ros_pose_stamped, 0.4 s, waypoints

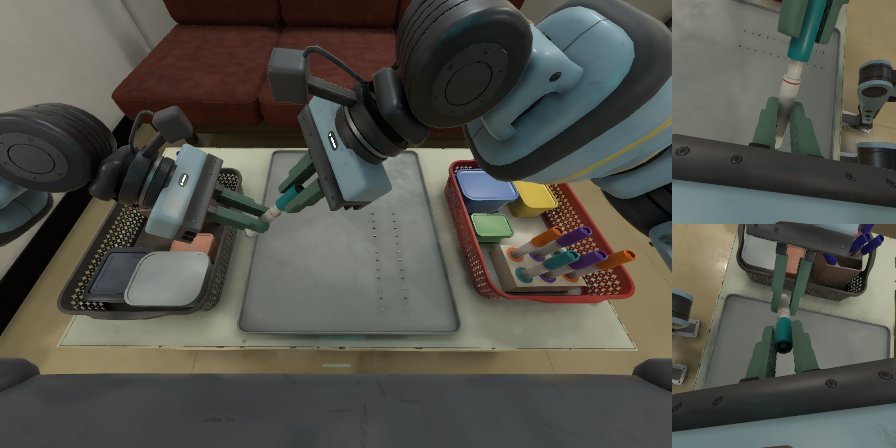R 486 56 235, -1 66 -76, 90 33 27, 18. L 485 114 179, 1 -74 -67, -100 -2 0, 15. Base. Head 0 60. Camera 310 0 468, 50 0 -87, 0 -100 0
right_pose: {position: {x: 0.4865, y: 0.0563, z: 0.2346}, orientation: {x: -0.500, y: -0.792, z: -0.293, w: 0.191}}
right_gripper: {position: 0.0177}
left_pose: {position: {x: 0.4851, y: 0.1143, z: 0.1793}, orientation: {x: 0.652, y: -0.639, z: 0.291, w: 0.286}}
left_gripper: {position: 0.0148}
base: {forward: 0.0000, left: 0.0000, turn_left: 0.000}
head: {pan: 0.001, tilt: 1.047}

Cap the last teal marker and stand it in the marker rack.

right_pose: {position: {x: 0.4864, y: 0.0722, z: 0.2171}, orientation: {x: -0.500, y: -0.792, z: -0.293, w: 0.191}}
right_gripper: {position: 0.0000}
left_pose: {position: {x: 0.4852, y: 0.1088, z: 0.1853}, orientation: {x: 0.652, y: -0.639, z: 0.291, w: 0.286}}
left_gripper: {position: 0.0000}
base: {forward: -0.0001, left: 0.0002, turn_left: 0.000}
head: {pan: -0.001, tilt: 1.047}
